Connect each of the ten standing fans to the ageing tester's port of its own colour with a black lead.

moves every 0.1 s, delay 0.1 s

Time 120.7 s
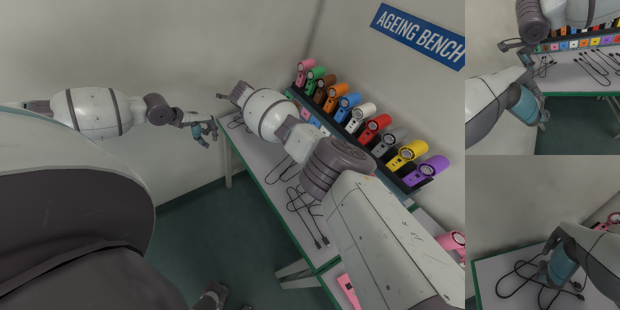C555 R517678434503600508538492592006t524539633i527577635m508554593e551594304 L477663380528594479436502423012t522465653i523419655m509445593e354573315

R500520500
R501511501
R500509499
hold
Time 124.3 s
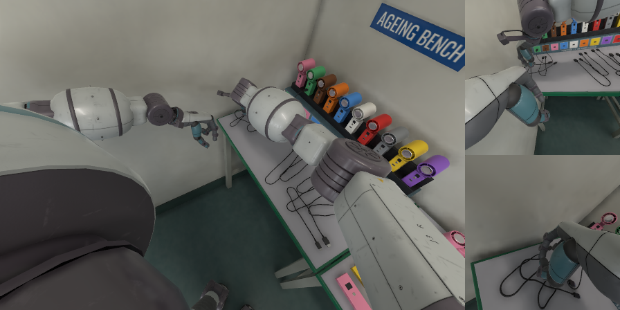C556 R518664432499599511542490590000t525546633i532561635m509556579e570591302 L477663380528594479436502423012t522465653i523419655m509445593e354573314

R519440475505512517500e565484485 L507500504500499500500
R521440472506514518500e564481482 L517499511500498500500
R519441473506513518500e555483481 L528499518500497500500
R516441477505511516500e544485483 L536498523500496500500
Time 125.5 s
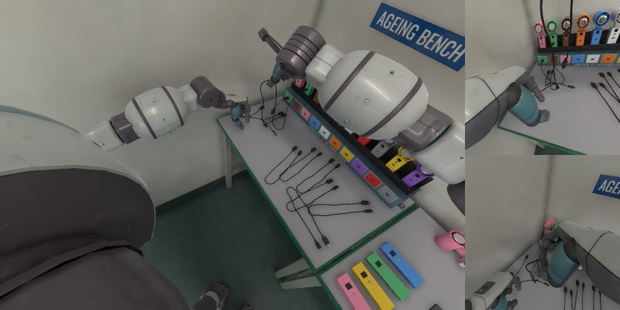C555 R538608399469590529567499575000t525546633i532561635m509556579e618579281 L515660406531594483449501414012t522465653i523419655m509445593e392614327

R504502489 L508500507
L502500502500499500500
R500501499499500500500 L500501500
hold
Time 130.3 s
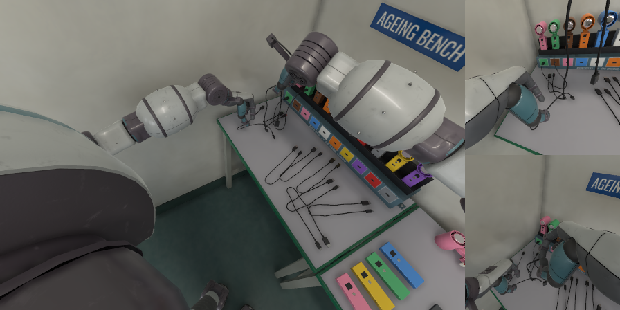C555 R540608395468591528566500575000t525546633i532561635m509556579e621580278 L519661409531594484450502413012t522465653i523419655m509445593e395616327

R500500500 L509511494509496485500
L513513494512495481500
L520518492513494477500
L526521491513494477500
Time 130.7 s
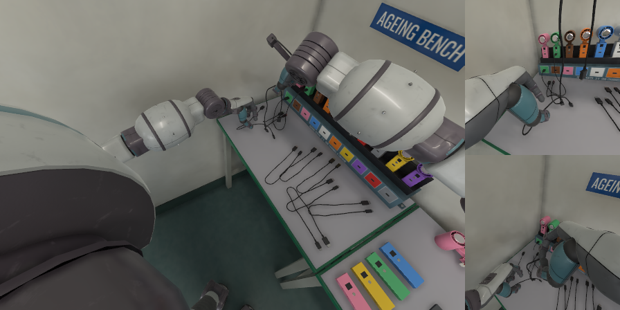C555 R540608395468591528566500575000t525546633i532561635m509556579e621580278 L524665407552586499458524412012t522465653i523419655m509445593e395627313

L529519491509496485500
L528516493
L523511495501499498500
L515511496
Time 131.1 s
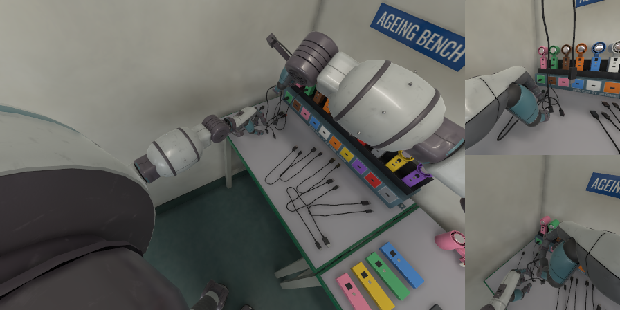C555 R540608395468591528566500575000t525546633i532561635m509556579e621580278 L536671405566575510468539414012t522465653i523419655m509445593e406638303

L505508495
L499505495
L496504494
L496503494
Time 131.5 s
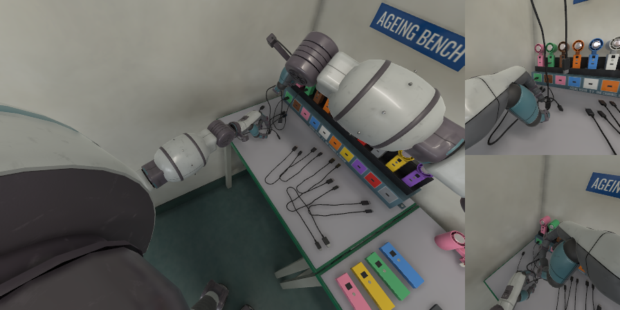C555 R540608395468591528566500575000t525546633i532561635m509556579e621580278 L538674403566574510468540414012t522465653i523419655m509445593e407640301

hold
hold
hold
L500500500
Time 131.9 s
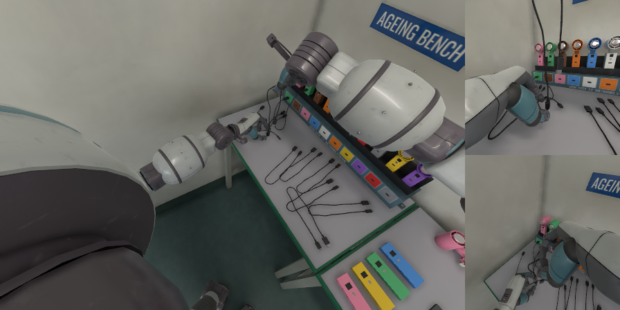C555 R540608395468591528566500575000t525546633i532561635m509556579e621580278 L537674402566574510468540414012t522465653i523419655m509445593e406640300

hold
hold
hold
hold
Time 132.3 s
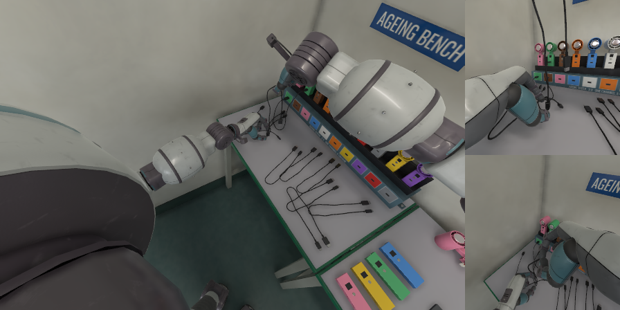C555 R540608395468591528566500575000t525546633i532561635m509556579e621580278 L537675402566574510468539414012t522465653i523419655m509445593e406640300

hold
hold
hold
hold
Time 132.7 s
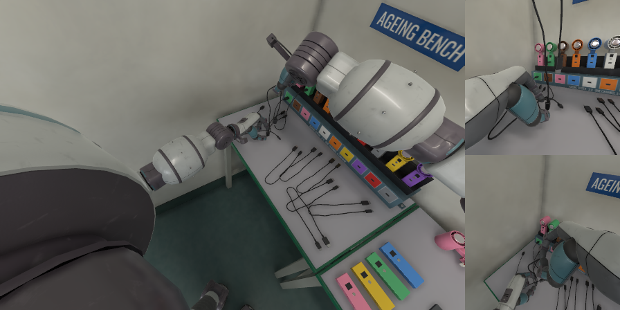C555 R540608395468591528566500575000t525546633i532561635m509556579e621580278 L537675402566574510468539414012t522465653i523419655m509445593e406640300

hold
hold
hold
hold
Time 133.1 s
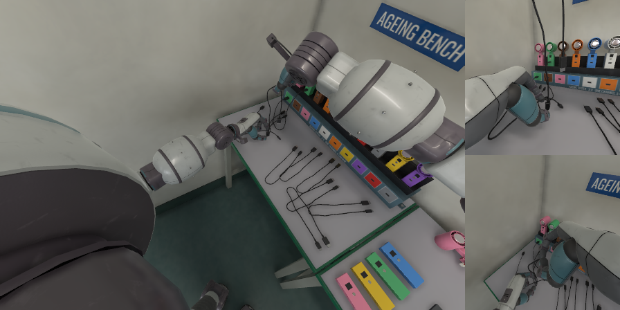C555 R540608395468591528566500575000t525546633i532561635m509556579e621580278 L537675402566574510468539414012t522465653i523419655m509445593e406640300

hold
L497498500
L493496501
L488494502
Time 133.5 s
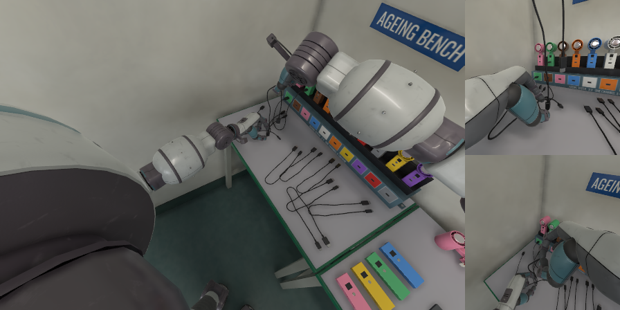C555 R540608395468591528566500575000t525546633i532561635m509556579e621580278 L536674402566574510468539414012t522465653i523419655m509445593e405639300

L486493502
L486493502
L488494501
L491496501
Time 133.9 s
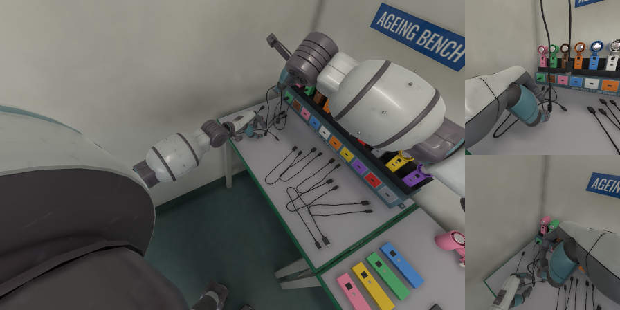C555 R540608395468591528566500575000t525546633i532561635m509556579e621580278 L531671403566574510468540414012t522465653i523419655m509445593e400636301

L494497500
hold
hold
hold
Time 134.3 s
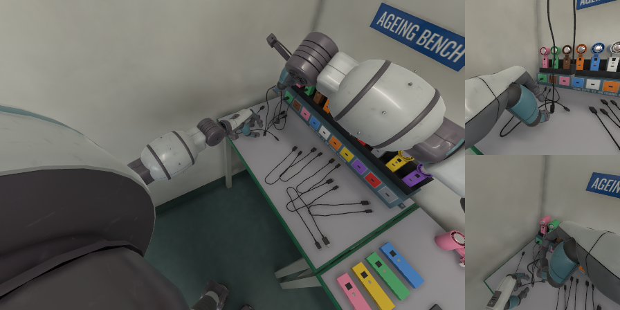C555 R540608395468591528566500575000t525546633i532561635m509556579e621580278 L529670403566574510468540414012t522465653i523419655m509445593e398635301

hold
L499497500499499504500
L498493499498498508500
L498488498496497512500
